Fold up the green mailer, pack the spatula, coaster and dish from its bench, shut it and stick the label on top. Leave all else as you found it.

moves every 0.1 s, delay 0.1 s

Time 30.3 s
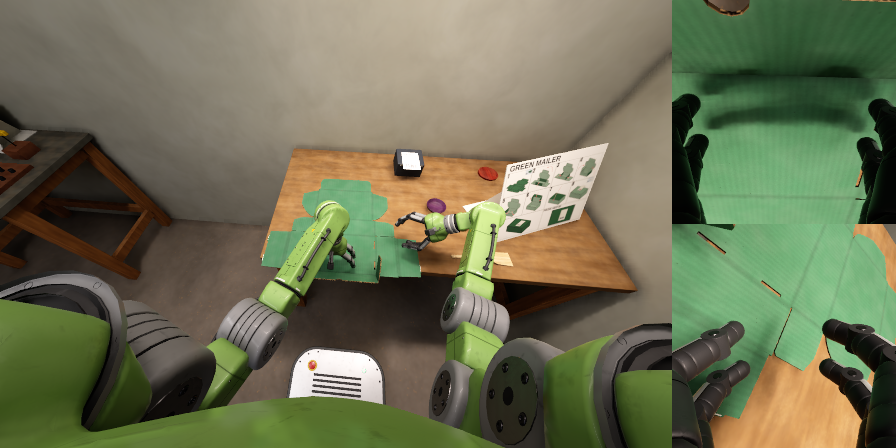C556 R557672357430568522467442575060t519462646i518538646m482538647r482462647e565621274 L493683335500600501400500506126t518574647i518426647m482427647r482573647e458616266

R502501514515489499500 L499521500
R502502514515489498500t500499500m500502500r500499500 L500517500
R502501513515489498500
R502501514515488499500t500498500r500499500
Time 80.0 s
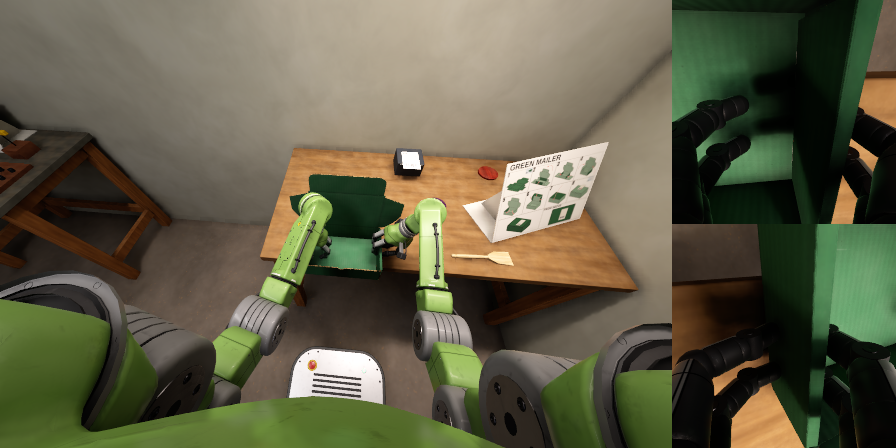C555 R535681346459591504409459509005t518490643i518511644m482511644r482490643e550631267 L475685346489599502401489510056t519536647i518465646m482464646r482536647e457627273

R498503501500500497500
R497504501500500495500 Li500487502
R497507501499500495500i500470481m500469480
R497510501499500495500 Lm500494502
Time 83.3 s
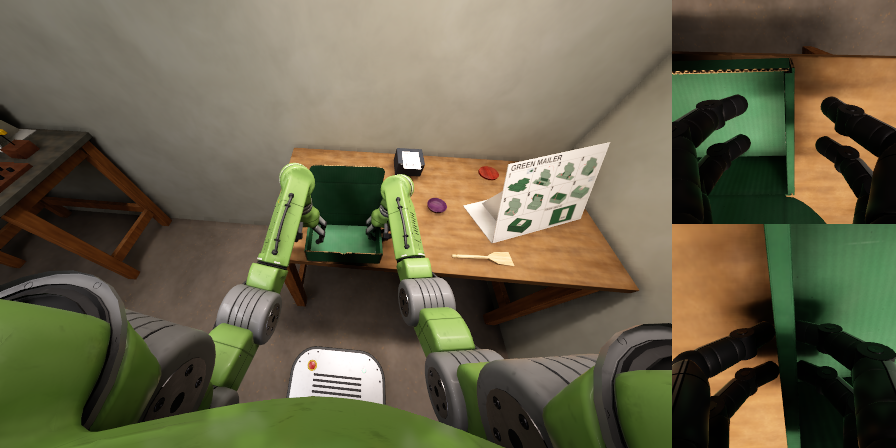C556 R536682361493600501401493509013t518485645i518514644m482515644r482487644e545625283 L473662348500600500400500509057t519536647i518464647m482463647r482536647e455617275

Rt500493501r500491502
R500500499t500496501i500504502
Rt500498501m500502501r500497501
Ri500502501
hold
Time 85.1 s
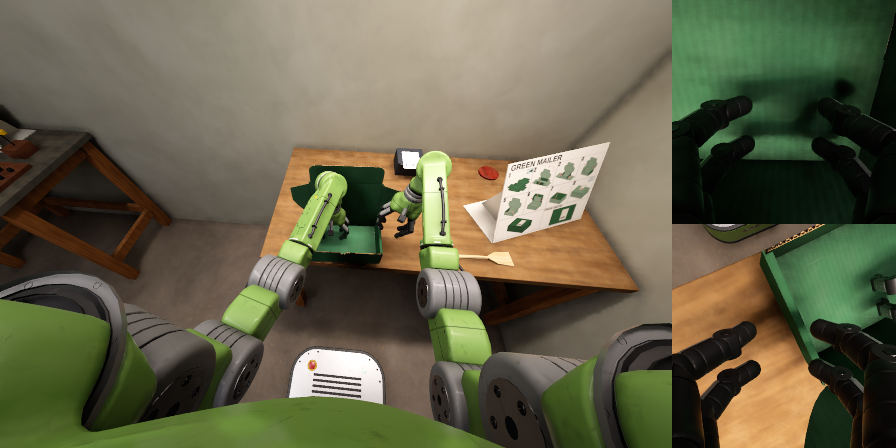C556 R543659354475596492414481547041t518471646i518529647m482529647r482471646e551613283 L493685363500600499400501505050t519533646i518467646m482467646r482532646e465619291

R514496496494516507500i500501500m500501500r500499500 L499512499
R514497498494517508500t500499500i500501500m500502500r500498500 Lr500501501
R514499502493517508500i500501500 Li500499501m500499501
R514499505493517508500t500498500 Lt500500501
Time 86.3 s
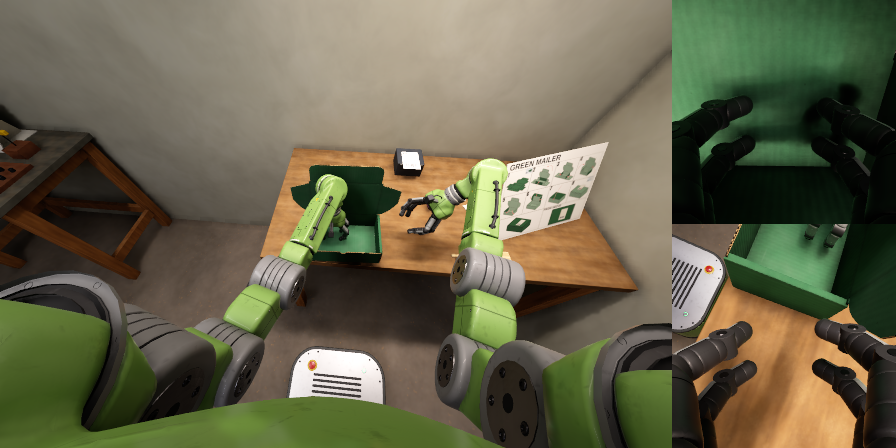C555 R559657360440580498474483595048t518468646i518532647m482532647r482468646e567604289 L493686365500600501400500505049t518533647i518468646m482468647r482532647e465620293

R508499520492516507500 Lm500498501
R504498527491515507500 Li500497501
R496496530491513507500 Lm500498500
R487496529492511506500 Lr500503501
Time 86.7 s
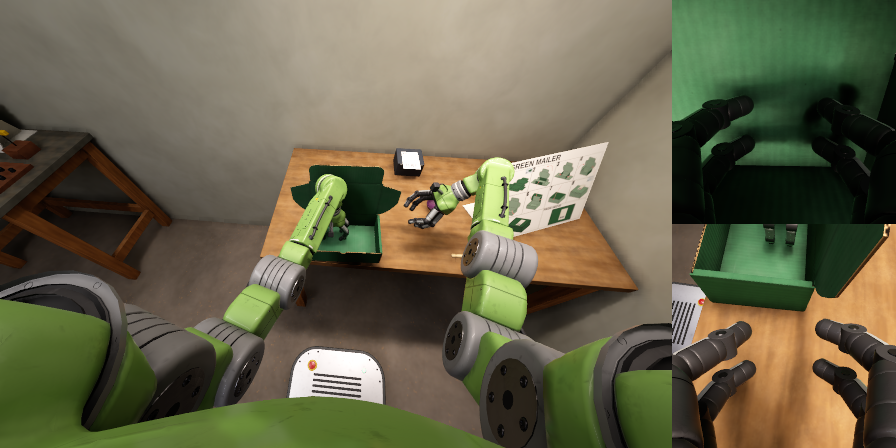C555 R562656369432573502497494600049t518468646i518533647m482532647r482467646e572600296 L493686365501600501400501505049t518533647i518468647m482467647r482533647e465620293

R475497518495507503500 Li500496501
R468499503 Lm500497500
R473503487e487506491 Lt501500500e499508500
R483505476 Li500496501r500503501
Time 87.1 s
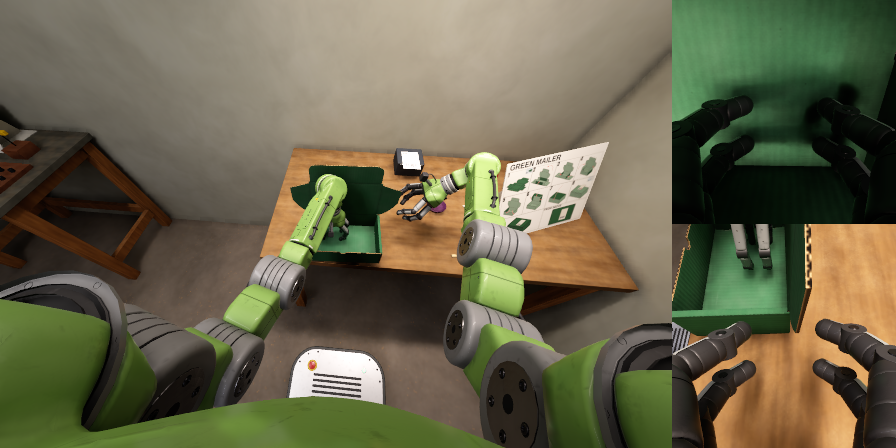C555 R552656373430571503505500600049t518468646i518533647m482532647r482467646e571597301 L493686365500600500400500505049t518533647i518468647m482467647r482533646e465620292

R490506470 Li500496501
R491506468 Lm500499501
R487506470 Li500496501m500500501
R481506474i500495500
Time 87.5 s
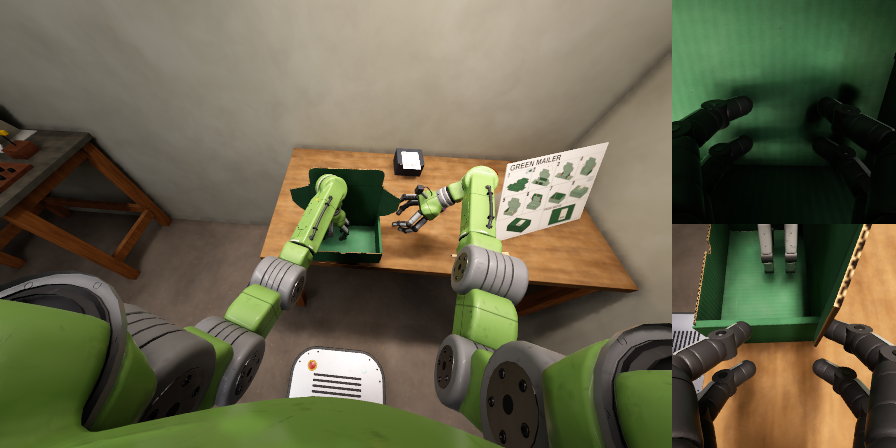C555 R548657362430571505506499600054t518468646i518538647m482532647r482467646e566600289 L493686365501600501400501505049t519533647i518468646m482466647r482533646e465621293

R475504481499503500500i500493500 Lr500504502
R470502489499508500500i500492499 Li500495501
R468499496499513501500i500491499 Lm500500501
R470497503499517501500i500492499
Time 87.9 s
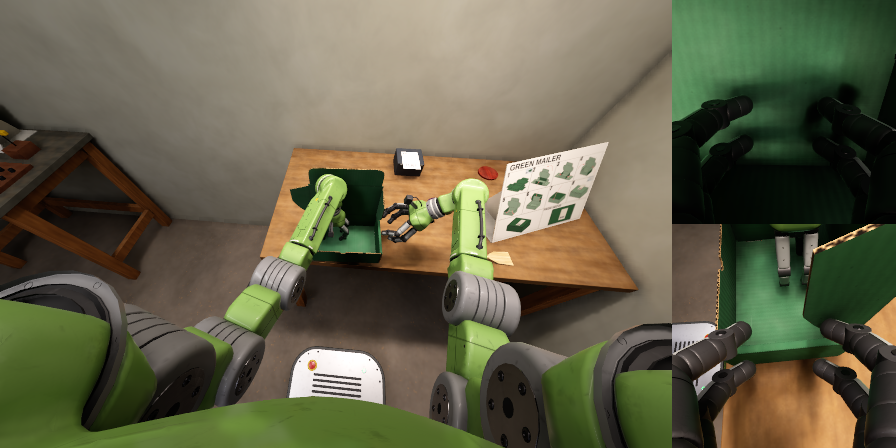C555 R538659355431571510514500599051t518468646i518535647m482532647r482467646e559604277 L493686365501600501400501505050t519533647i518468646m482466647r482533647e465621293

R472496509500519500500i500494499 Lt499499500m500501500
R474496513500519500500i500497500 Li500495501
R476497518501517500500
R479499523501516500500i500501501
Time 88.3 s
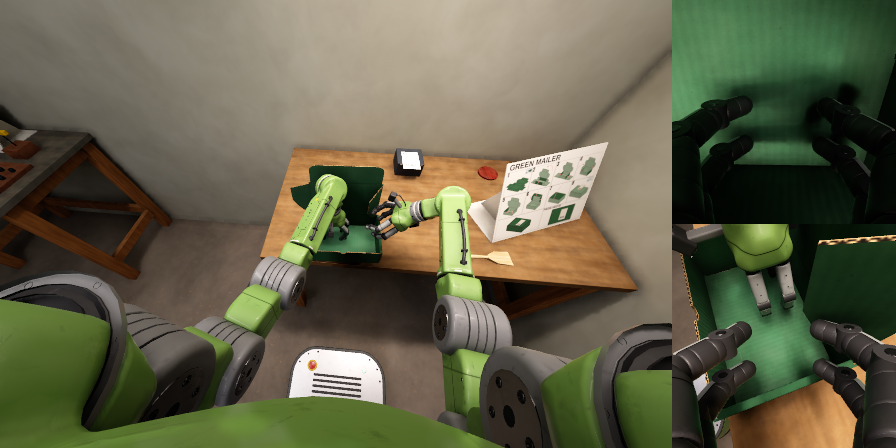C555 R528657359435571528540500592044t518468646i518528646m482532647r482467646e553606268 L493686365501600501400501505049t518533647i518467646m482466647r482533647e465621293

R483501528500512500500i500503501 Li500495501
R488502528500508500500i500504501 Li500494501m500502500r500504501
R494502519501504500500i500505501
R498501507501502500500i500505501
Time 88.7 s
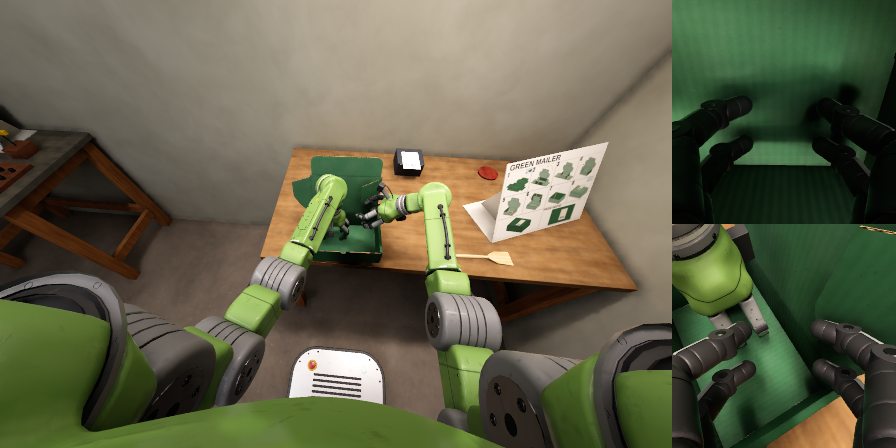C555 R522657370440571537553500585045t518468646i518529646m482532647r482467646e551607270 L493686365501600501400500505049t518533647i518467646m482466647r482533647e465621293

R499500501i500505500
Ri500506500
Ri500506500 Lt500500499
Lm500503499
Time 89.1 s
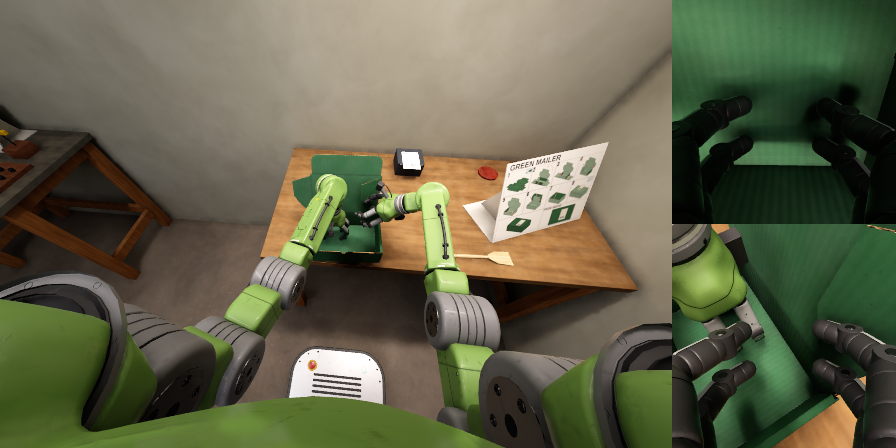C555 R522657371441571539554500584046t518468646i518530646m482532647r482467646e550607270 L493686365501600501400501505049t518533647i518467646m482466647r482533647e465621293

Ri500506500 Lt501501500m500503500
Ri500507500
R501500498500499500500 Lt500500501m500500501
R506500486500495500500i500506501e502505492 Li500495502m500499500
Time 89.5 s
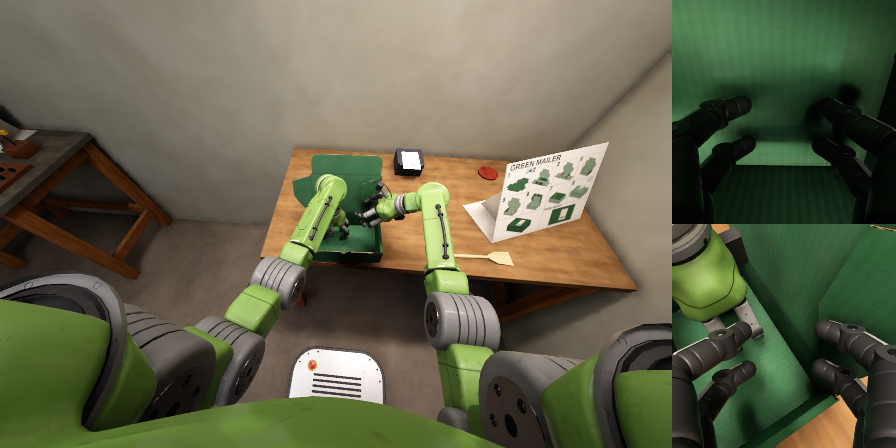C555 R522657371441571539554500584048t518468646i518532646m482532647r482467646e550607270 L493686365501600501400501505050t519533646i518467646m482468647r482533646e465621293

R513500472499491500500i500505501
R521500467499487500500
R526499471500485500500 Lm500499500r500505502
R527502477501483498500i500501500
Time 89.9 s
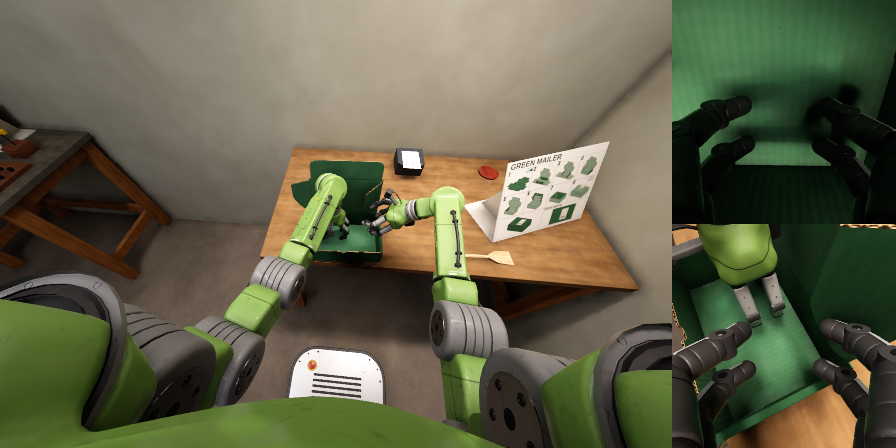C555 R528656360436571531543499590053t518468646i518536647m482532647r482467646e552607266 L493685365501600501400501505050t519533647i518467647m482467647r482533646e466621293

R525503481503482495500
R521503483505482493500i500497500
R517504482506483491500 L498508496
R514504483507484491500i500496499 L498497494
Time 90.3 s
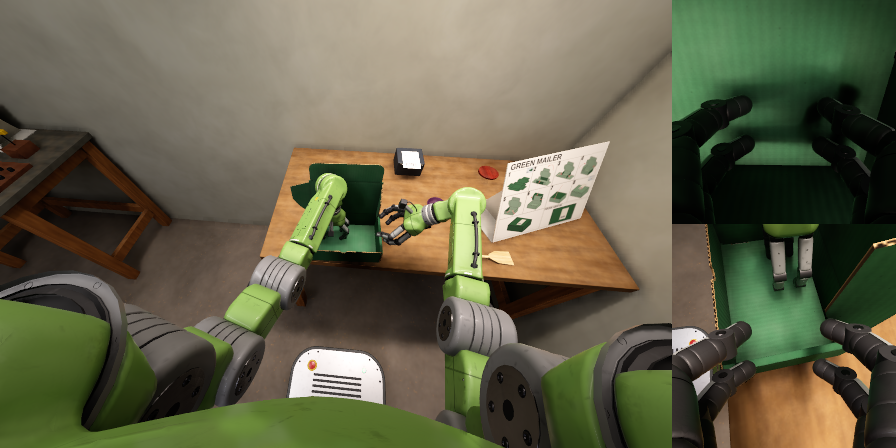C555 R537657352436574520520491598052t518468646i518536647m482532647r482467646e555606266 L493685365501600501400501505050t518533647i518467647m482467647r482533647e465621293

R512503483507484491500 L497482491
R509502485507484491500 L495467489500499499500i500498500
R505501487507484491500 L491458488500497498500i500503499r500498499
R499500490506483491500 L487455486499495498500i500504499r500496499
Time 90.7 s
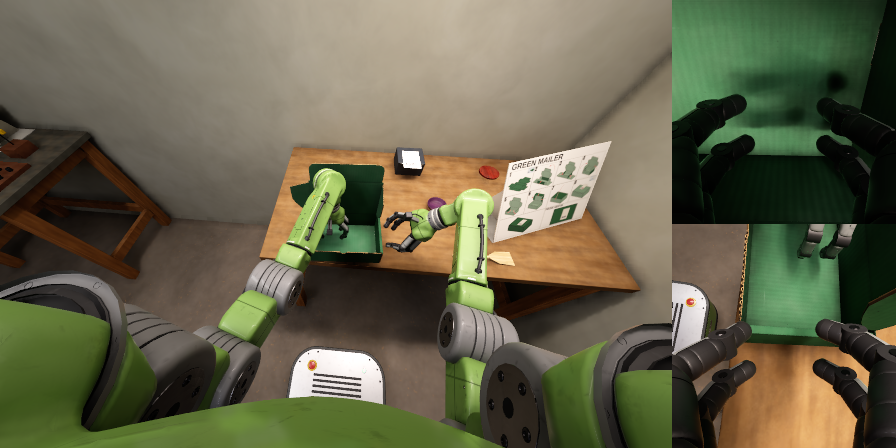C556 R542659345442580514496480598049t518468646i518533646m482532647r482467646e555607262 L492677361501600501400501504054t518533647i518463648m482467647r482537648e464619288

R494499494506483491500 L483455486498494497500i500504499r500497499
R491499497506483491500 L478464489496490496500r500498499
R490500498505484492500 L474477493494486494500
R490500498505483492500 L473487497492484493500
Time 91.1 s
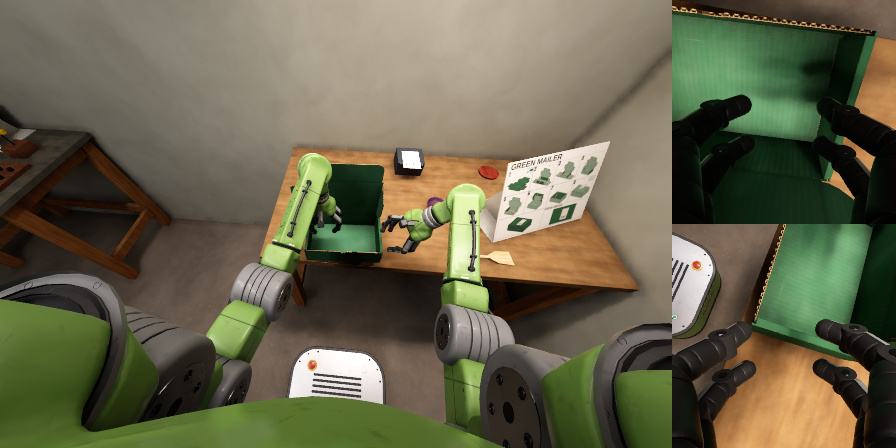C556 R541659343449586508470473592049t518468646i518533646m482532647r482467646e553607263 L485661357507600499401507493050t518533647i518467647m482467647r482533647e460614285

R489499498505483491500 L474493498492483493500
R489499498506484491500 L475496498492483493500
R489498498506484492500 L475497498492483493500
R489499497506483492500 L476497498493483492500
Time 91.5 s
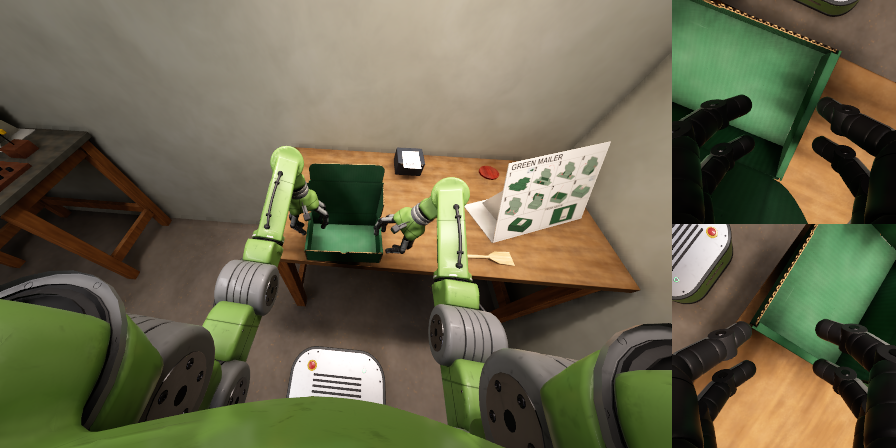C556 R537659342458591504449472581049t518468646i518533646m482532647r482467646e551607263 L476658356517598492405514471050t518533647i518467647m482467647r482533647e454609285

R489498498505483492500 L476497499493483493500
R489499498505483491500 L476498499493483493500
R489499499505484492500 L477497500493484493500
R488500499505484492500 L477498501493484493500
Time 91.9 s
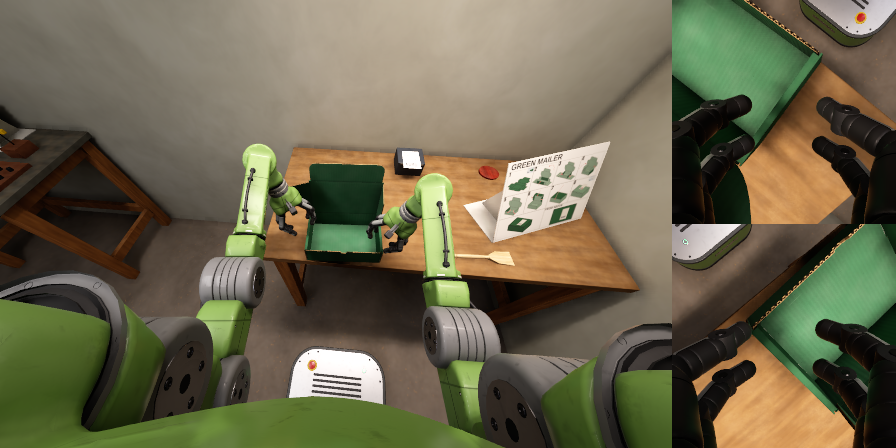C556 R533659342469595503426474562049t518468646i518533646m482532647r482467646e549608264 L466657356532594487419520445050t518533647i518467647m482467647r482533647e449606286

R487500500505483492500 L478498503493484493500
R486500502504483491500 L479498504493483493500
R484501505503483491500 L480499506493483493500
R481503509502483491500 L481499509493483493500
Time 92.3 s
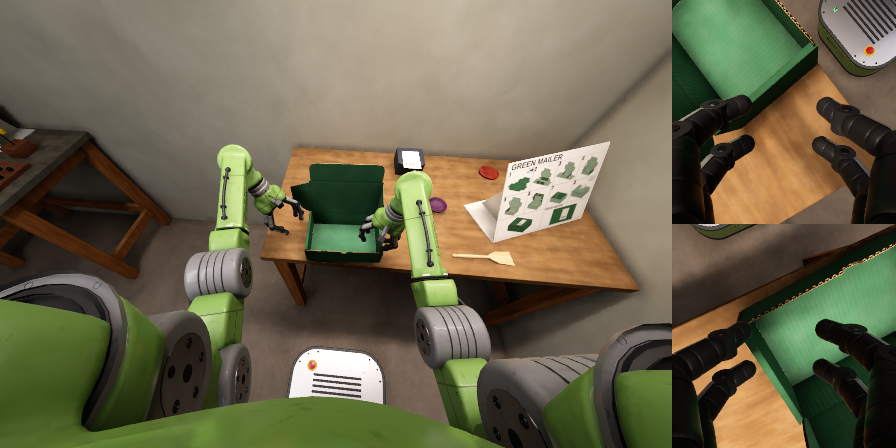C556 R527659343480598503411481541049t518468646i518533646m482532647r482467646e546609264 L457656357544589487437521425050t518533647i518467647m482467647r482533647e443603289

R478505513501483491500 L482500510494483493500
R476506515500483491500 L482500511494483493500
R477507516500484491500 L482500511493483492500
R481515520501486492500 L483499512493484493500
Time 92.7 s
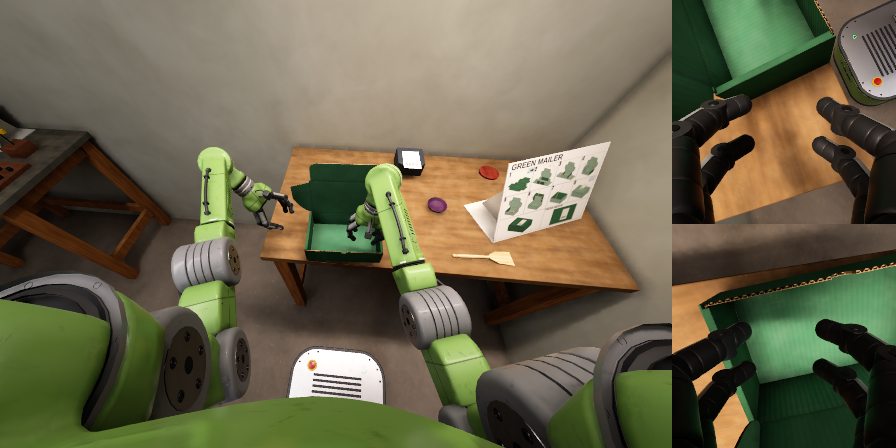C556 R519661348493600500402493517049t518468646i518533646m482532647r482467646e541609272 L450656362556582491459518411050t518533647i518467647m482467647r482533647e437601292

R486525525501489494500 L486499514493484493500
R493535527 L490498521492484493500
R500540525 L496497526490485493500
R503539518 L506495530490487494500
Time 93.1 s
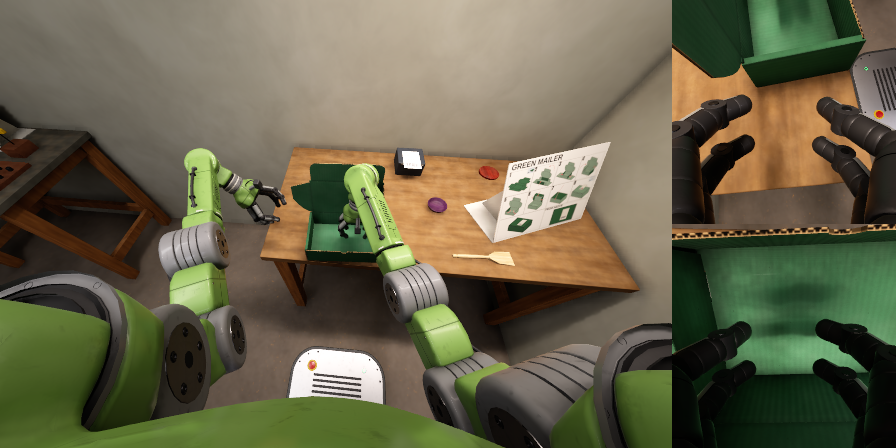C556 R514673359501600499400501505049t518468646i518533646m482532647r482467646e535610284 L445656370567575495482510402050t518533647i518467647m482467647r482533647e431598299

R503534510 L515495527491489496500
R502528503 L526496514495493498500
R502523499 L532498498
R502514498 L526501482500499500500
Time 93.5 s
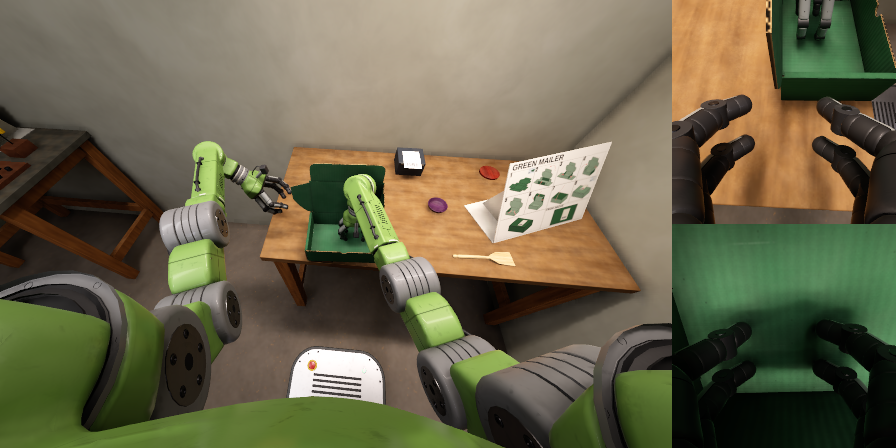C556 R514685363500600500400500505049t518468646i518532646m482532646r482467646e534614288 L452655378571570496495499400050t518533647i518467647m482467647r482533647e429594308

Ri500501501m500502501 L515504474
R503513496499500500500r500500501 L508507471
L506507470
Ri500501502m500503501 L510506470
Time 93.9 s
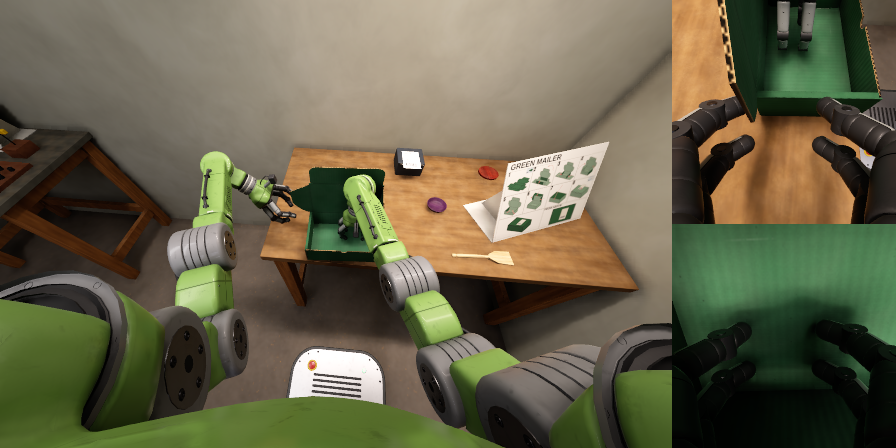C555 R514686365500600501400500504049t518468646i518532646m482531646r482467646e534614291 L458656369571570497496500400052t518533647i518465647m482467647r482533647e434598300

L515505471499500500500
Rt501499501m500503502 L523503478499497500500i500506499
Ri500502502 L529501485499492500500i500508499
Rm500504502r500500502 L532499493499487499500i500508499
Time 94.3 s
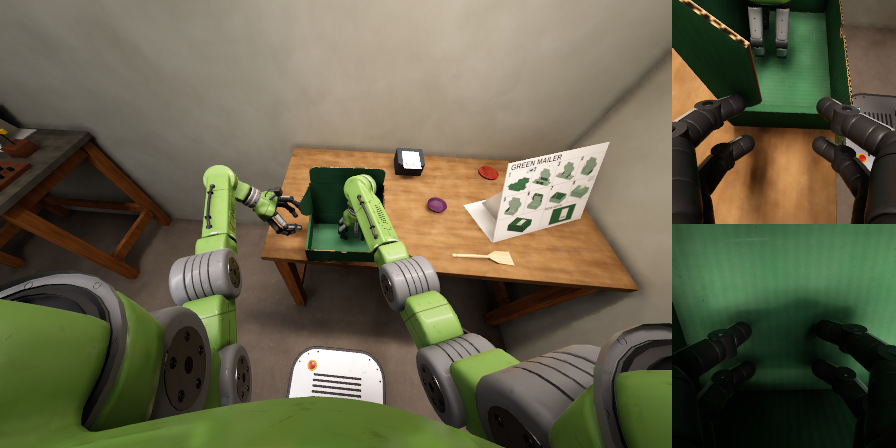C555 R514685365500600501400500504048t518467646i518532646m482531646r482467646e534614291 L464657359571571500500500400054t518533647i518463647m482467647r482533647e439601288

R503514496i500502502 L530497499500483499500i500508499
Rm500505501 L529495506500482500500
Ri500502502m500505501 L528495511500481500500i500504500
Rt500499500 L526497517500482500500
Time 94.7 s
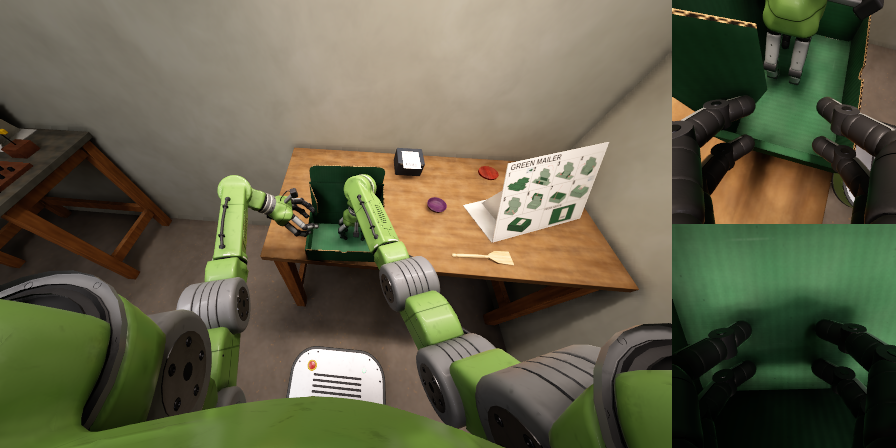C555 R514685365500600501400500504049t519468647i518532646m482531647r482467647e534614291 L476656360569571517524500403046t518533647i518470646m482467647r482533647e444605276

Ri500503502m500505501 L524499521500484499500i500500501
Rm500505501 L520500526500488499500i500498501
Rt499499500 L515502527500491500500i500496501
Rm500505501r500499501 L508503520i500495501
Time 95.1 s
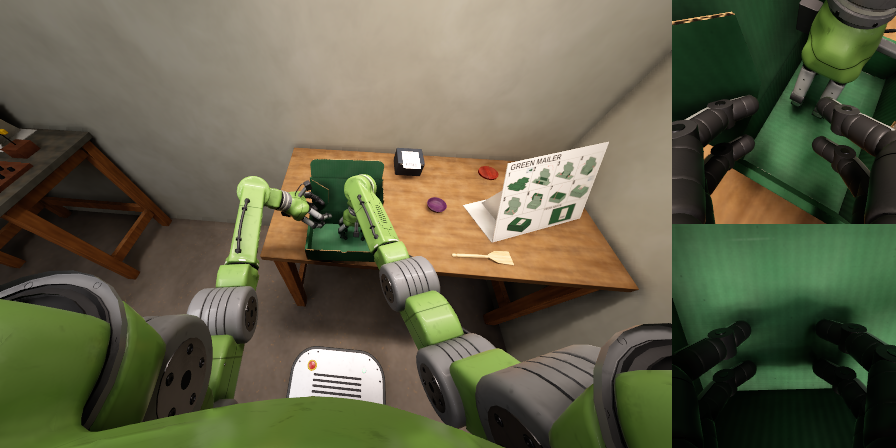C555 R514685365500600501400500504049t519467647i518532647m482532647r482468647e534614291 L484655369565570530543499410044t518533647i518472646m482467647r482533647e448607273

Li500495501
L501501502i500495501
L499500498i500494500
L493500487500505500500i500494500
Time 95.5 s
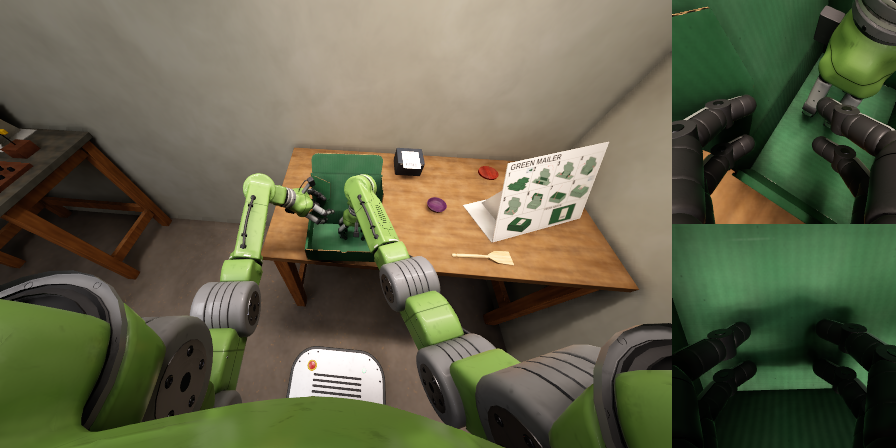C555 R514685365499600501400499504050t518467647i518533647m482532647r482468647e534614291 L486656372563570532546499411047t518533647i518470647m482467647r482533647e448608276

L485501475500509500500i500494500
Rm500505500 L476501471500513500500
R502512495r500498501 L471501475500515500500i500496500
R502501492 L469502481501517502500
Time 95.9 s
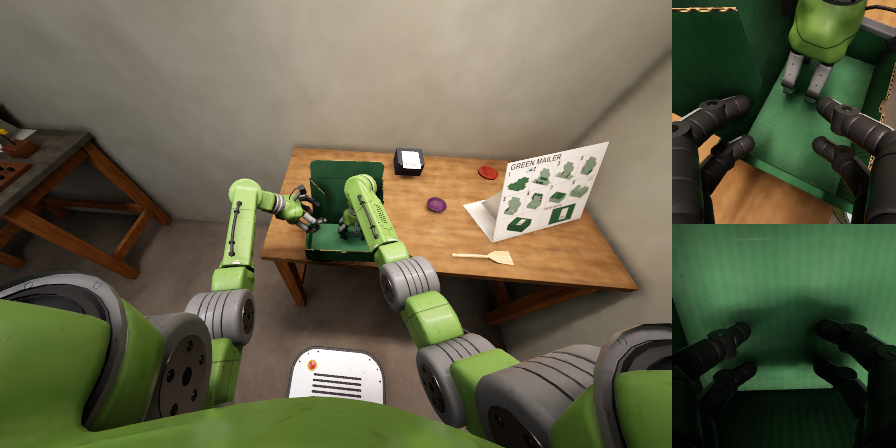C555 R514685365499600501400499504050t518467647i518533647m482534647r482468647e534614291 L478656362567570524534500406051t518533647i518465647m482467647r482533647e447607272

R501487488t501500500i500503501 L469503484503518504500
R500471484m500498500r500498500 L472504483506517507500i500502500
R500458482i500499499m500496500r500500499 L475502480508517508500i500503500
R500454477i500498499r500501499 L477502479508516508500
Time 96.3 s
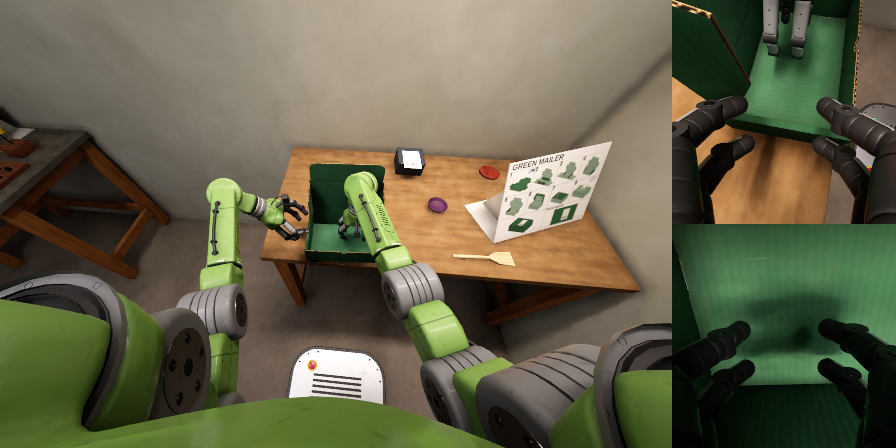C556 R514678359500600500400500504053t519467647i518535648m482536647r482466647e535614284 L466657354567573513511508401052t518533647i518464647m482467647r482533647e443606270

R500453475 L478503481507515508500i500502500
R500457471 L486503489504510506500
R500464469 L495502496
R500478477
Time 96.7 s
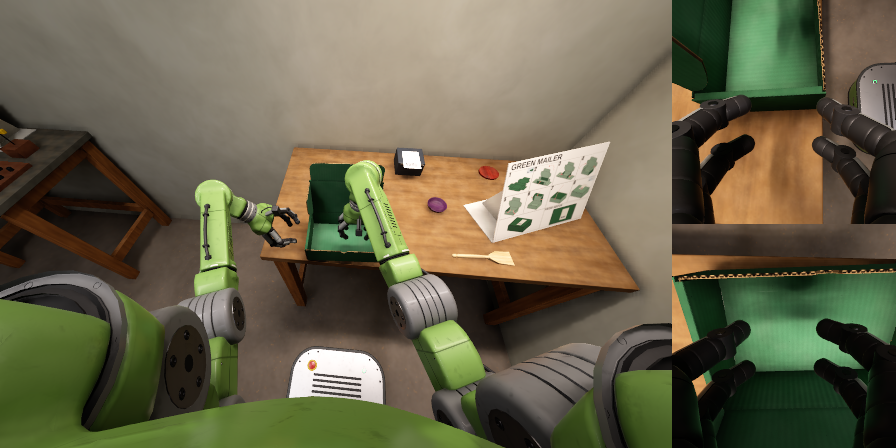C556 R513660350500600501400500504051t519467647i518533647m482533647r482467647e536609277 L459658349562578509493516402050t518533647i518467647m482467647r482533647e443607270

L501500499500500500500
hold
R501500499
R503499497499502500500t499501500i500498500m500498500r500502500
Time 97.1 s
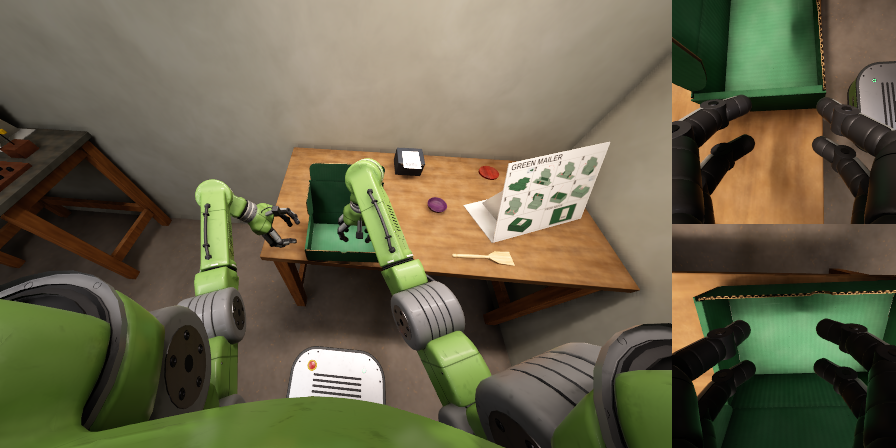C556 R513656346500600500400500505051t519467647i518533647m482533647r482467647e537606273 L459659349562578508493516402050t518533647i518467647m482467647r482533647e442607270

R513499486500508500500i500499500m500499500r500501500
R526500475500515500500i500498500m500498500
R540500477500519500500t500501500i500499500m500499500
R548499486500520500500i500498500m500498500r500501500
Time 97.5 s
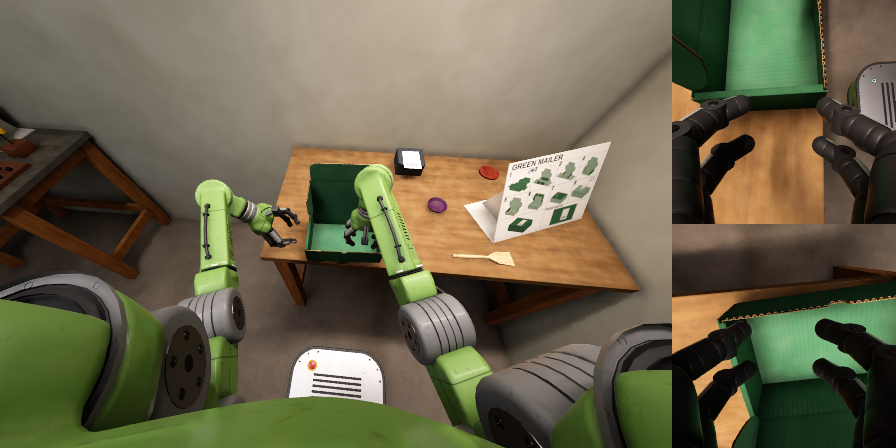C556 R518656340500600500401500515049t518467647i518532647m482532647r482468647e540607267 L459659349562578508493516402050t518533647i518467647m482467647r482533647e443607269

R553500494500521500500i500499500m500499500
R553500497499520500500t500501500i500498500m500498500
R554500497499520500500i500500499m500500499
R554499497500520499500i500499500m500499500
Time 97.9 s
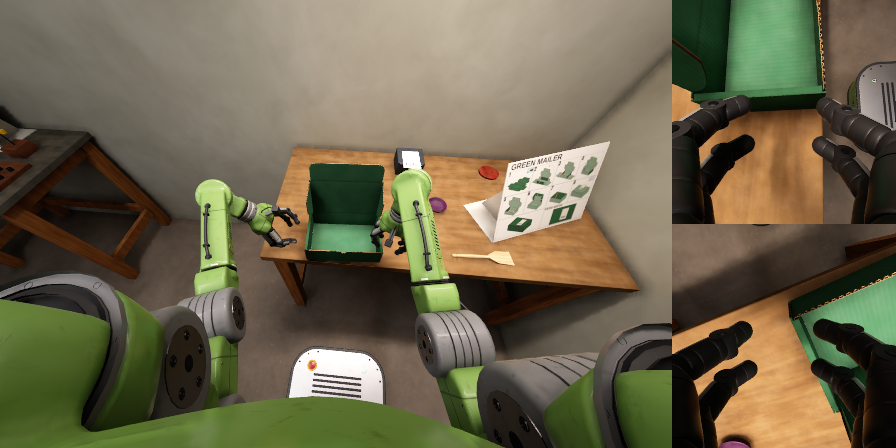C556 R541656337499600500411499545046t518468647i518531647m482531647r482469647e545607262 L459659349562578508493516402050t518533647i518467647m482467647r482533647e442607270

R553500498500520499500t500501500r500501500
R553499499500520499500
R553499500500520499500t500505499i500494499m500494499r500506499
R553500501500520499500t500502500i500499500m500499500r500502500
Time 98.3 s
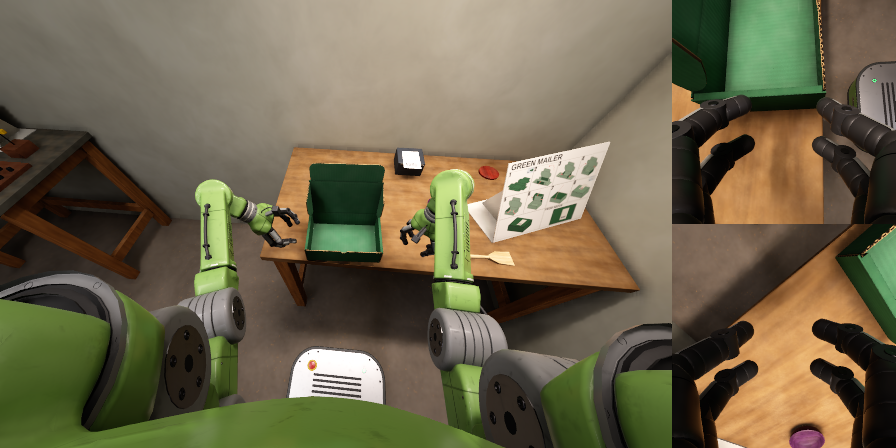C556 R563656337499600500428500569045t518469647i518530647m482530647r482469647e551607262 L459659349562578508493516402050t518533647i518467647m482467647r482533647e442607270

R552500502500520499500
R553499502500520499500
R553499502501520499500
R553499502501519499500t500501500i500499500m500499500r500501500
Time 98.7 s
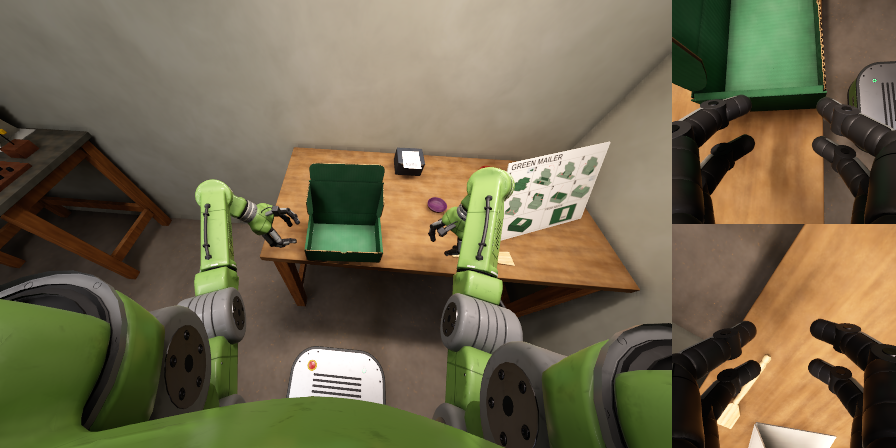C556 R585656338499600499450500587041t518471647i518529647m482529647r482471646e557606267 L459659349562578508493516402050t518533647i518467647m482467647r482533647e442607269

R553499502500519499500i500499500m500499500
R553499502500520499500
R552499502501520498500
R552499502501520498500t500501500i500499500m500498500r500501500
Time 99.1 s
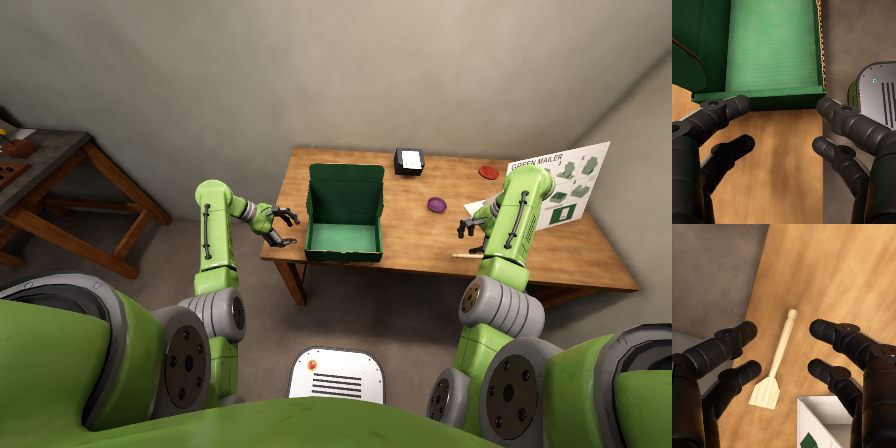C556 R607656339499600499476500597040t518472647i518528647m482528647r482472646e567603273 L459659349562578508493516402050t518533647i518467647m482467647r482533647e442607269

R553499502500520499500m500499500
R549499502500519499500
R531498501501512499500
R512498500
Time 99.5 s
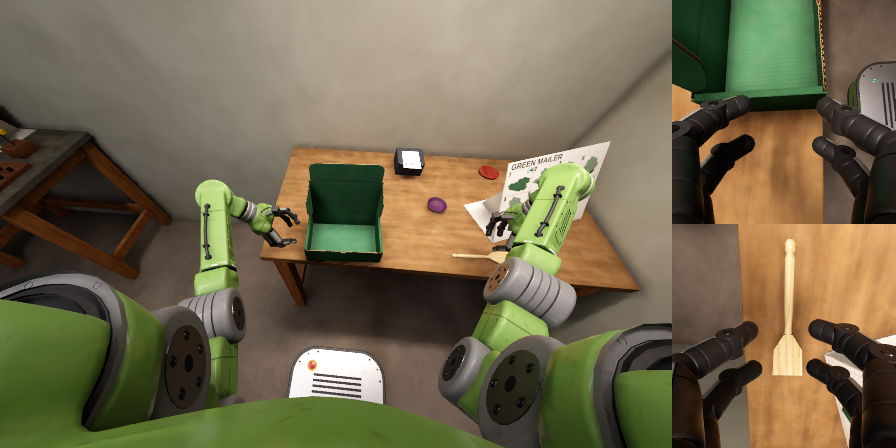C556 R627656340499600499503501600038t518473647i518527647m482527647r482473646e579599280 L459659349562578508493516402050t518533647i518467647m482467647r482533647e442607269

hold
hold
hold
hold
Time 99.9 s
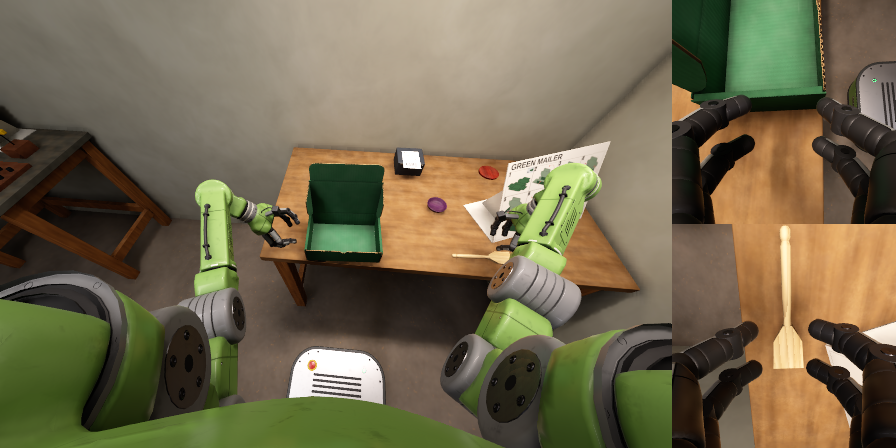C556 R629656341500600500505500600038t518473647i518527647m482527647r482473646e581598280 L459659349562578508493516402050t518533647i518467647m482467647r482533647e442607269

R499500500
R498500500
hold
hold
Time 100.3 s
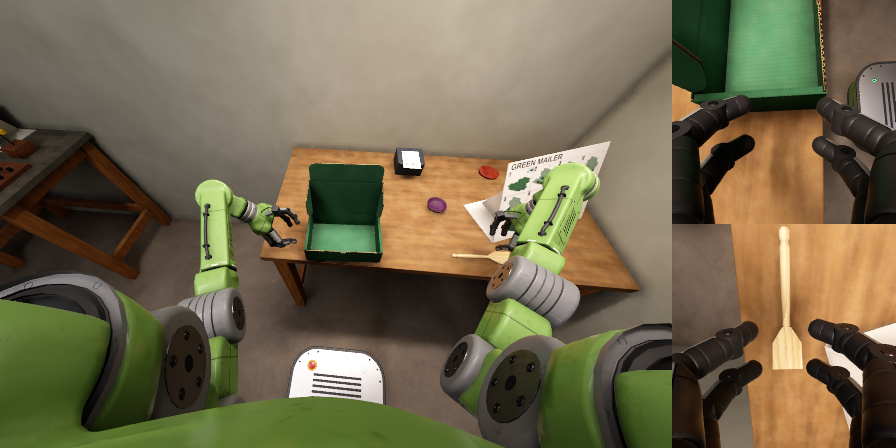C556 R628656341500600500505500600038t518473647i518527647m482527647r482473646e580598280 L459659349562578508493516402050t518533647i518467647m482467647r482533647e442607269

hold
R500517500
R501536501
R501546501
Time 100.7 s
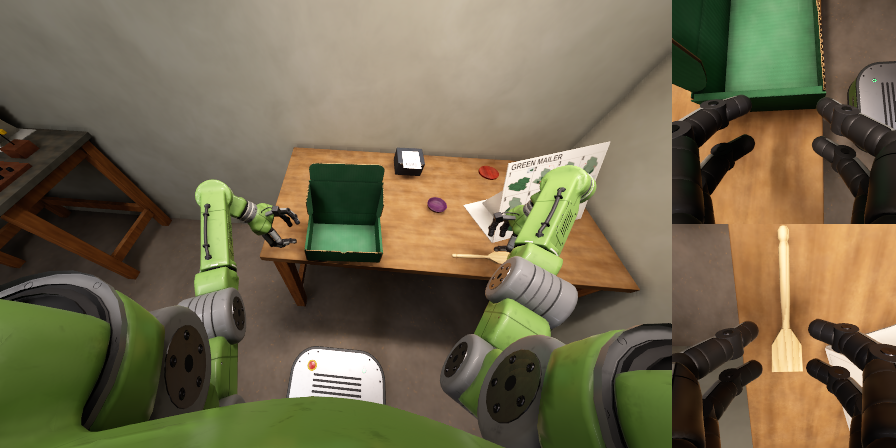C556 R629661341500600500505500600038t518473647i518527647m482527647r482473646e580599281 L459659349562578508493516402050t518533647i518467647m482467647r482533647e442607269

R501544501
R500540500
R500534499
R500528499
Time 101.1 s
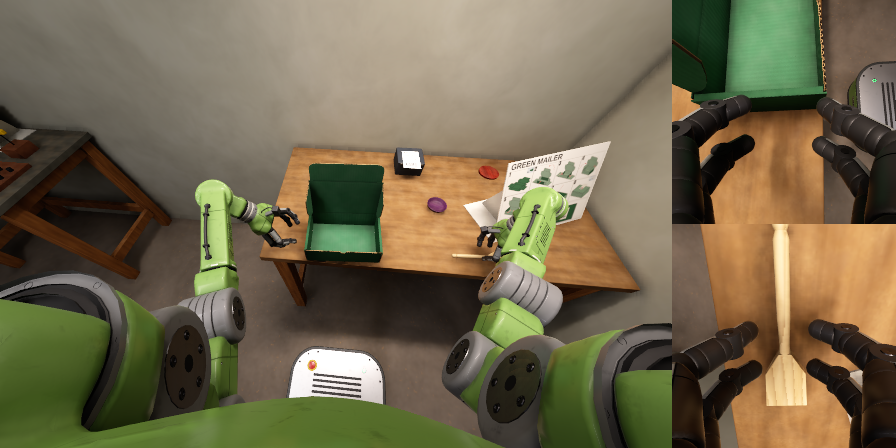C556 R629678342499600499505501600038t518473647i518527647m482527647r482473646e581607281 L459659349562578508493516402050t518533647i518467647m482467647r482533647e442607269

R499524499
R499514499
hold
hold
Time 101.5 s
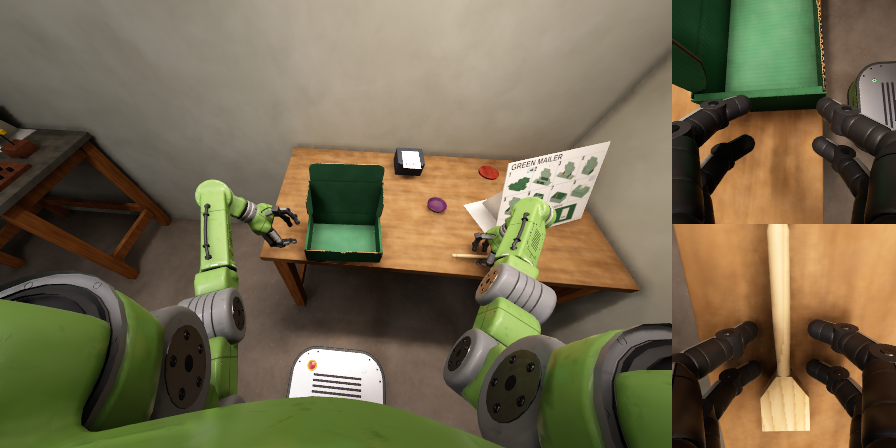C556 R629686342500600500505500600038t518473647i518527647m482526646r482473646e582610282 L459659349562578508493516402050t518533647i518467647m482467647r482533647e442607269

Rt500503500i500497500m500498500r500502500
Rt500505500i500495500m500495500r500505500
Rt500505500
Rt500505500i500495500m500495500r500505500
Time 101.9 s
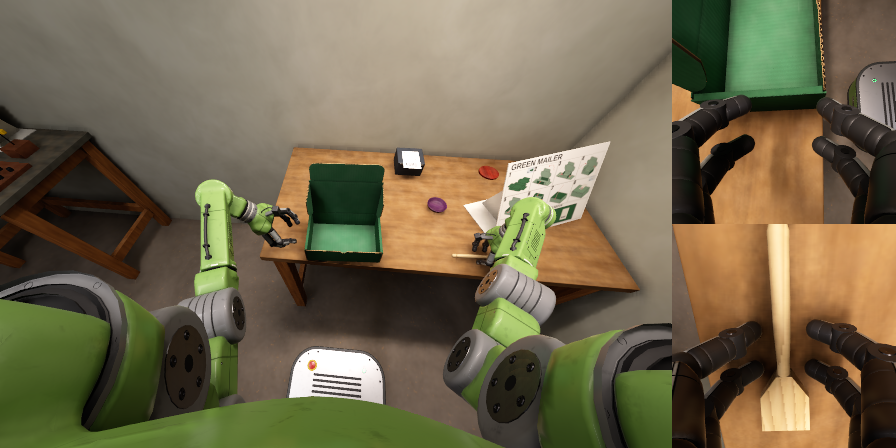C556 R629686342500600501505499600032t518477647i518524647m482524647r482475646e582610282 L459659349562578508493516402050t518533647i518467647m482467647r482533647e442607269

Rt500505500i500495500m500495500r500505500
Rt500505500i500495500m500495500
Rt500505500i500495500m500495500r500504500
Rt500505500i500495500m500495500r500504500
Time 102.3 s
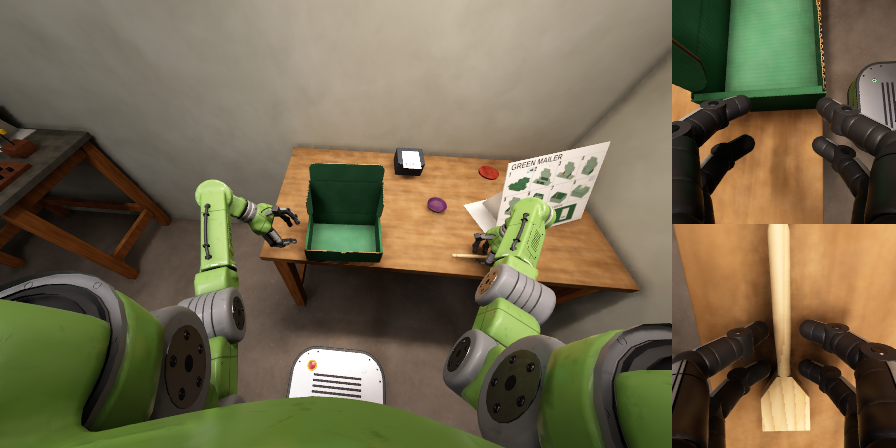C556 R629686342500600500505500600021t518482647i518519647m482519646r482480646e582610282 L459659349562578508493516402050t518533647i518467647m482467647r482533647e442607270

Rt500505500i500495500m500495500r500504500
Rt500505500i500495500m500495500r500504500
Rt500505500i500495500m500495500r500504500
Rt500503500i500495500m500495500r500504500
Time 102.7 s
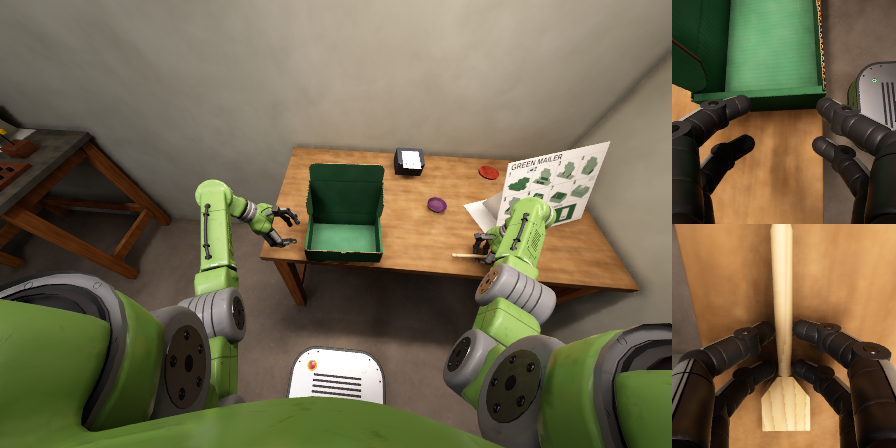C556 R629686342500600500505500600012t518487647i518514647m482514647r482485646e582610282 L459659349562578508493516402050t518533647i518467647m482467647r482533647e442607270

Rt500500499i500500499m500500499r500505500
Rt500505498i500495498m500495498r500504499
R499502499t500511495i500487494m500487494r500512494
Rt500516493i500478490m500478490r500520490
Rt500517492i500476488m500476488r500522489
Ri500477489m500477489r500521490
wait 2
R499483499e499490500
